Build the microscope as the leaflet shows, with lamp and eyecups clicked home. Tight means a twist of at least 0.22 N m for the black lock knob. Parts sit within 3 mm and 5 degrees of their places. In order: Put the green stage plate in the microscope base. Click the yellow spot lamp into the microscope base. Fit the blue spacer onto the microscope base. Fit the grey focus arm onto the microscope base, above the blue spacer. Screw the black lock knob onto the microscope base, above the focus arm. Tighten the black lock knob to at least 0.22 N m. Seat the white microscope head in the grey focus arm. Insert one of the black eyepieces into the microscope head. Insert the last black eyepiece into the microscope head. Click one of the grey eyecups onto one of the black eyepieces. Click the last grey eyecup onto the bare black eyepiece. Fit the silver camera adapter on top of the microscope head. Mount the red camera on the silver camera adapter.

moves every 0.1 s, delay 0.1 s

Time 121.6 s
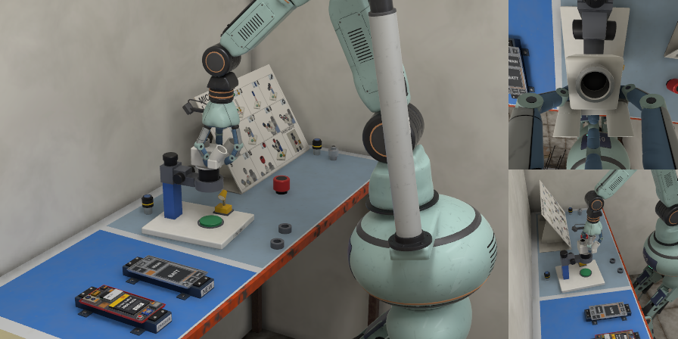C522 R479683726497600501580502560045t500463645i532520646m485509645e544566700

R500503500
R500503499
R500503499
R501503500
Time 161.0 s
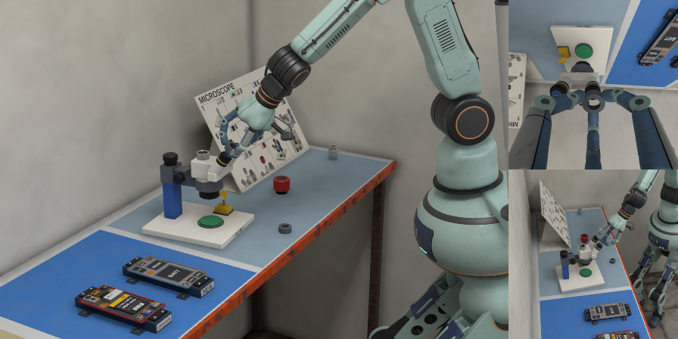C522 R487670713449582524427472438028t500478646i519511646m481511646e588565710

hold
hold
R500501501
R500502501
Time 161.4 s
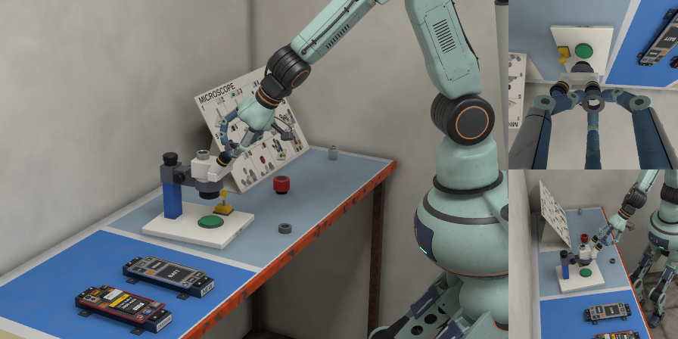C522 R487670713449582524427472438028t500478646i519511646m481511646e588565710

R499503501
R498504501
R497504502
R497504501
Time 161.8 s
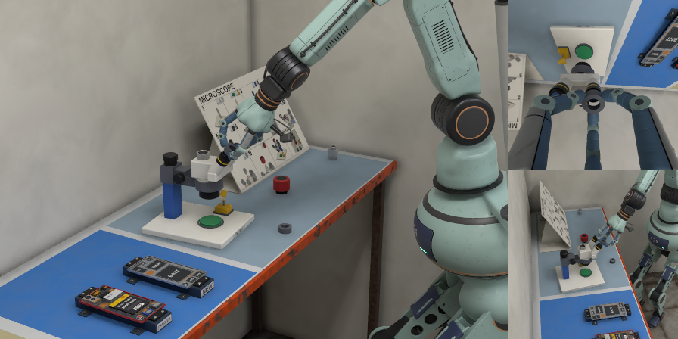C522 R487672714449582524427472438028t500478646i519511646m481511646e586566710

R498504501
R498505501500500499500
R498504501
hold
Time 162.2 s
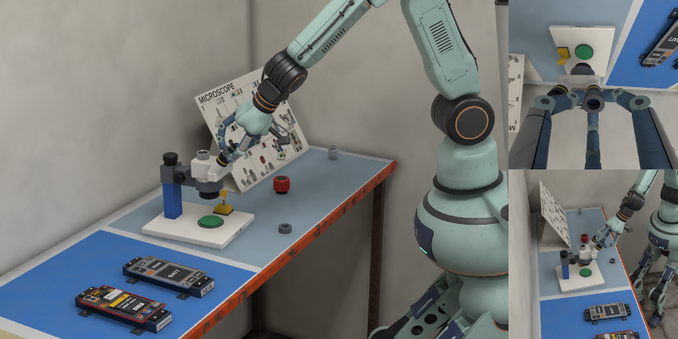C522 R486674714449583524427473438028t500478646i519511646m481510645e584567710

hold
R498503501t500518491i477487486m523487487
R497506502t500530482i464479471m535480472
R497507503t500535477i459477463m540477465
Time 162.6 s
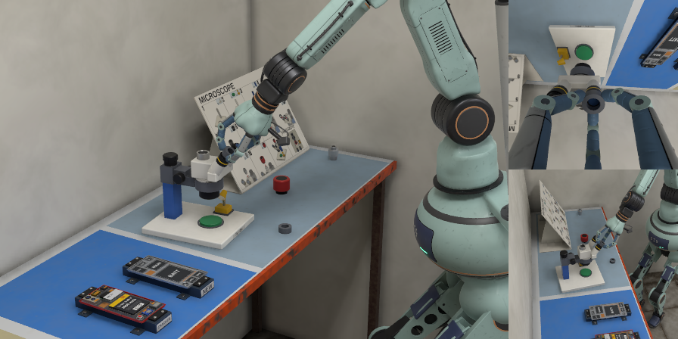C522 R485674715449583524427473438026t500479646i519511645m482510644e584567710

R496507503t500535476
R497507503m538478468
Rm538478470
Rt500534477i459477463
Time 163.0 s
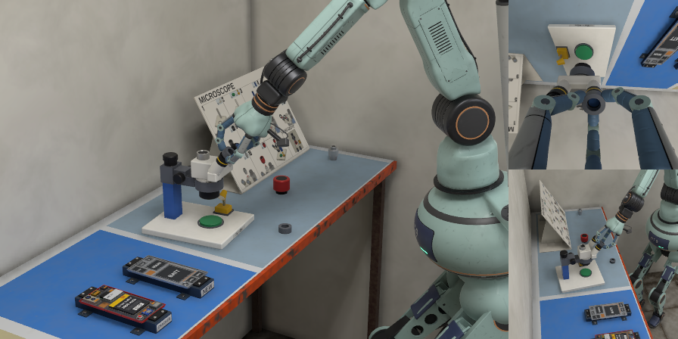C522 R485675715448582524427472438025t500480645i519511645m483510643e583567710

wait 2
R496508503
R496509503
R496509503i459477464m538477467
hold
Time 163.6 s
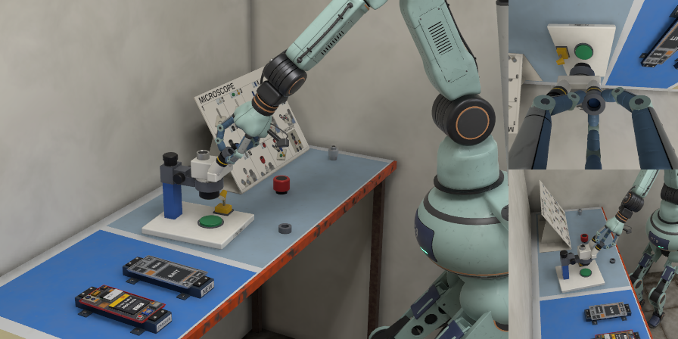C522 R485675715448582523427472438025t500480645i519510645m483510643e583567710

hold
R495511504
R495512504
R495511504
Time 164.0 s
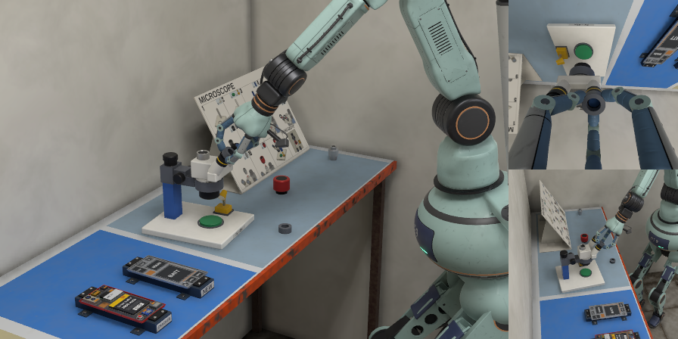C522 R485676715448582523427472438025t500481644i519512645m482512644e582568710

hold
hold
R499505502
R501501500
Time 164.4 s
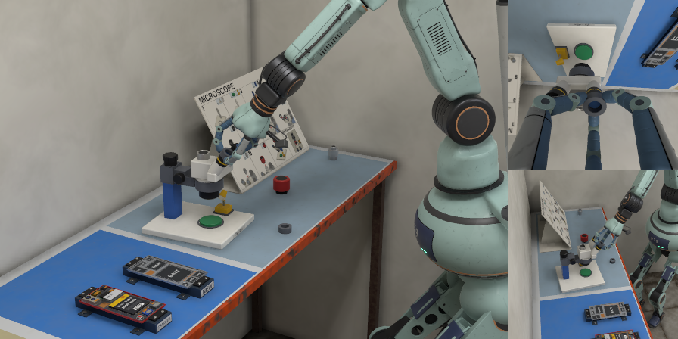C522 R485676715448582523427472437025t500482643i518512645m482512644e583568710

R502499500t500531480m540476465
R502498499
R502498499500500500500
Rt500533479
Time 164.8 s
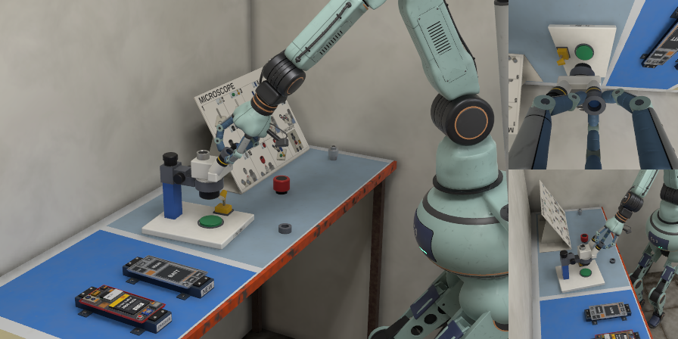C522 R485675715449583524427473438025t500481644i518512645m481511644e584567710

hold
hold
R500501500
R499502500t500526485i468480476m533481476
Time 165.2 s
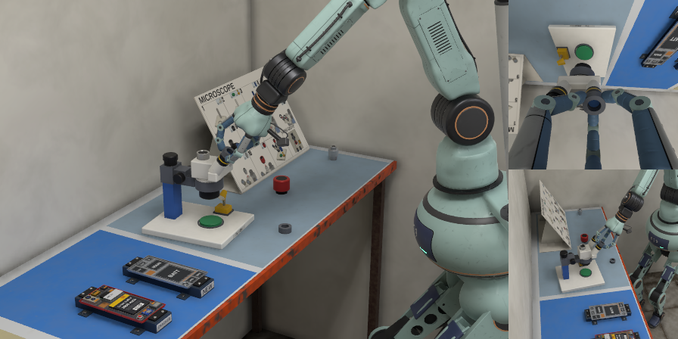C522 R485675715449583523427472438025t500481644i518512645m481511644e584567710

R499502500t500509496i488492494m513493494
Rt500499500i501500500m499500500
Rt500497500i502501500m498501500
Rt500496500i504502500m497502500
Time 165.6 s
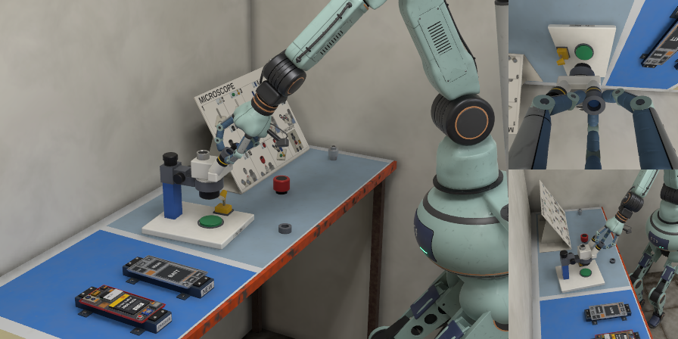C522 R485675715449583524427472438030t500478645i520513645m479512645e583567710

Rt500492501i507503501m494504501
Rt500492501i507503501m493505501
Rt500494501m496503501
Rt500497501
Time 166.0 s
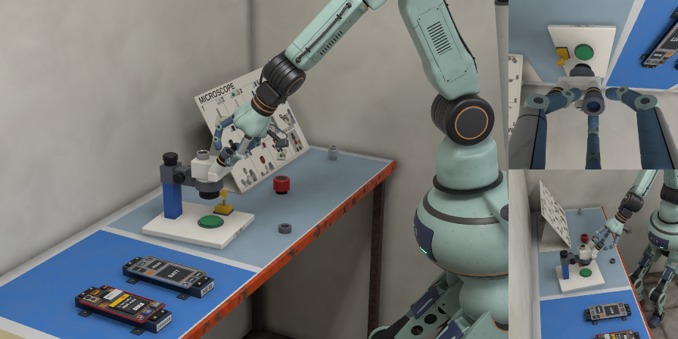C522 R485675715449583523427473438046t500469646i527516646m473516646e583567710

hold
hold
R504493498
R509486496
R513484497500499500500
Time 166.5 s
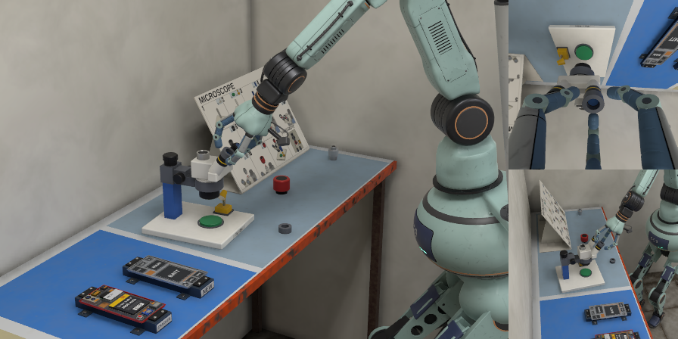C522 R487672714449583523427472438047t500468646i527516646m473516646e586566710

R516488499499497499500
R523497504498495498500
R531508509498494496500
R535520513497493492500
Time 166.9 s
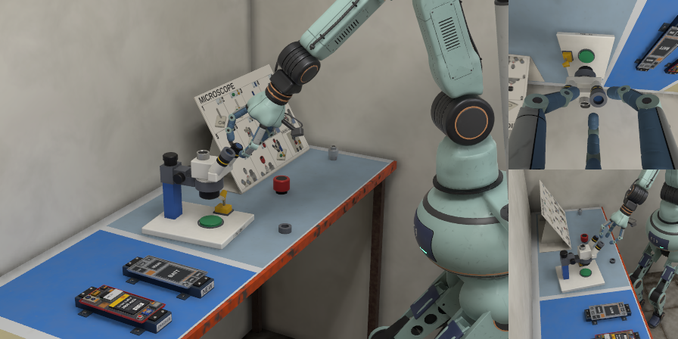C522 R497671715450585518430473433047t500468646i527516646m473516646e596563712

R533529515497493489500
R529534515497494488500
R525538514497495486500
R521543514497495484500
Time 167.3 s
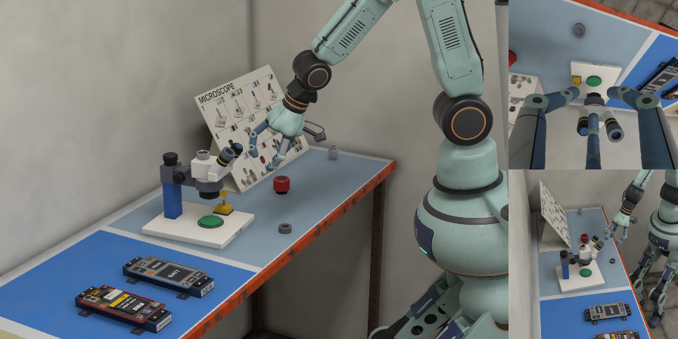C522 R511685722465593510433482428047t500468646i527516646m473516646e593563714

R518546512497495483500
R513547510497495483500
R509548508497496484500
R506546505497497487500
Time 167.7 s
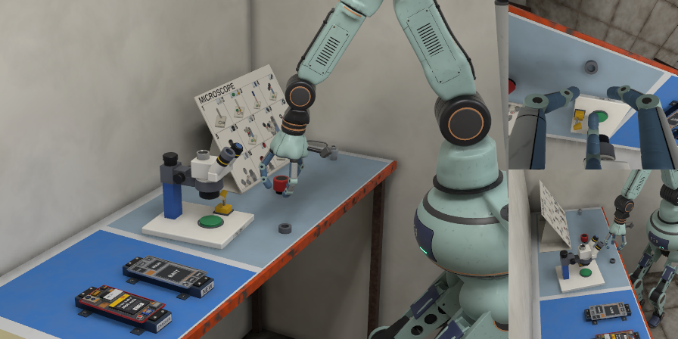C522 R518707726489599503435495424047t500468646i527516646m473516646e574572717

R504541503498498489500
R501529502499499493500
R500518501499499497500
R500509500
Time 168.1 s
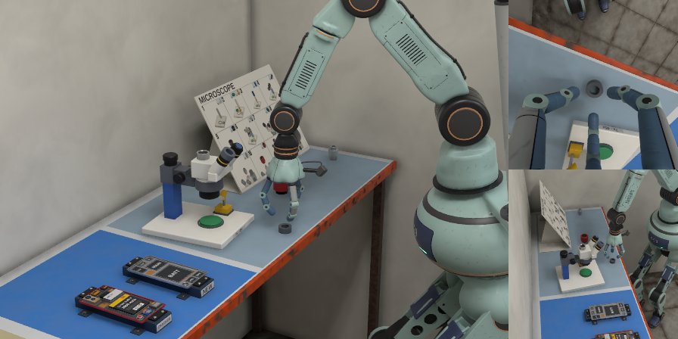C522 R519720727500600500436500423047t500468646i527516646m473516646e561581719

R500504500500500500500
hold
hold
hold
R501508499
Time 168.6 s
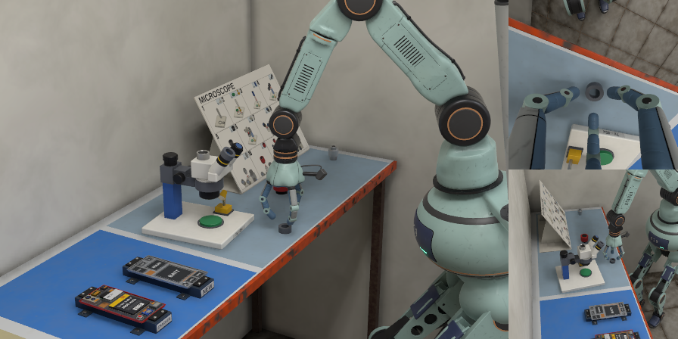C522 R519721727501600500436500423047t500468646i527516646m473516646e560582719

R501517497
R500520498
R500517499
R501510500
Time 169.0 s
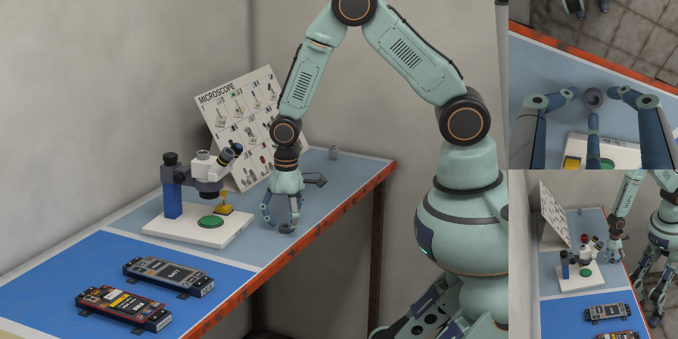C522 R520728726501600500436500423047t500468646i527516646m473516646e555587720

R500503500
hold
Rt500504500i497498500m503498500
hold
Rt500504500
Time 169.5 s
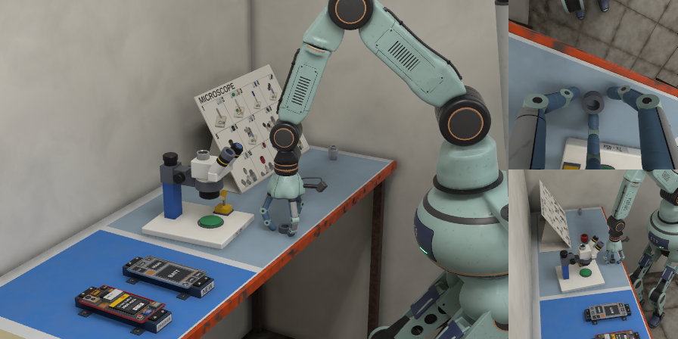C522 R520729726501600500436500423045t500470646i526516646m474516646e555587720

Rt500504500i497498500m503498500
Ri497498501m503498501
Rt500504501
Rt500504500i497498500m503498500
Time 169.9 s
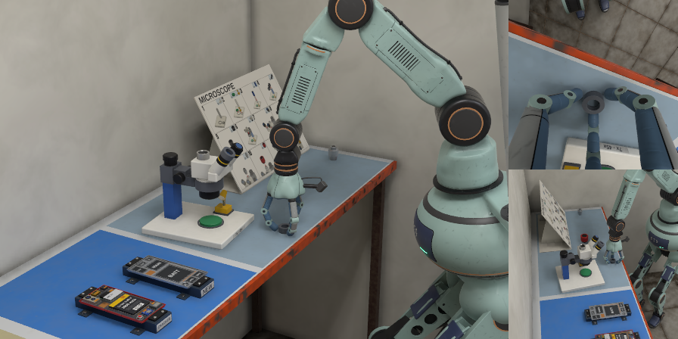C522 R520729726500600500436500423036t500474647i523513646m477513647e555587720

Rt500505500i496498500m504498500
Rt500505500i496498500m505497500
Rt500505500i496498500
Rt500503498i496498498m504498498
